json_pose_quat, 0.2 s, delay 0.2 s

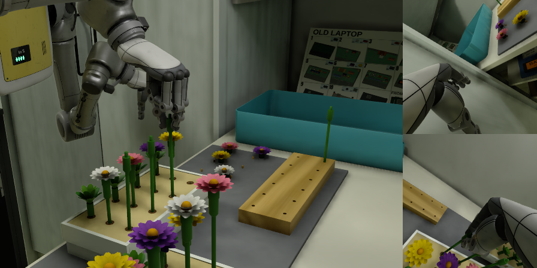R 563 -292 215, 5 -3 -100, 93 -37 6, 1, tips 16 38 135, 17 62 136, 7 48 72, -11 45 63. L 396 207 71, 11 37 -92, -95 -24 -21, 104, tips 9 10 133, 25 -112 135, 6 -113 135, -11 -113 131. Base. Camera 769 -1013 459, -19 92 -34, 98 20 -1
{"right": {"position": [0.563, -0.292, 0.215], "rotation": [0.029, 0.829, 0.559, 0.013], "gripper": 0.001, "thumb": [0.016, 0.038, 0.135], "index": [0.017, 0.062, 0.136], "middle": [0.007, 0.048, 0.072], "ring": [-0.011, 0.045, 0.063]}, "left": {"position": [0.396, 0.207, 0.071], "rotation": [0.184, -0.784, 0.589, 0.069], "gripper": 0.104, "thumb": [0.009, 0.010, 0.133], "index": [0.025, -0.112, 0.135], "middle": [0.006, -0.113, 0.135], "ring": [-0.011, -0.113, 0.131]}, "base": [0.000, 0.000, 0.000]}

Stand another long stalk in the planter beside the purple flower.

{"right": {"position": [0.563, -0.291, 0.205], "gripper": 0.000, "thumb": [0.017, 0.045, 0.133], "index": [0.018, 0.055, 0.134], "middle": [0.007, 0.048, 0.071]}}
